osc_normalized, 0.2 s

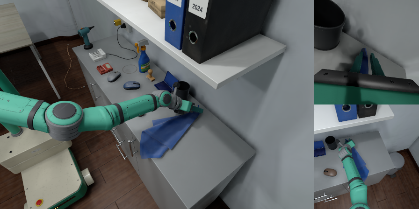R 392 897 32, 19 76 -62, 89 14 44, 28. Camera 794 355 779, -55 38 -74, 57 82 0

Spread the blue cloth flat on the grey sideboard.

[0.003, -0.002, 0.000, 0.000, 0.000, -0.001, 0.55]
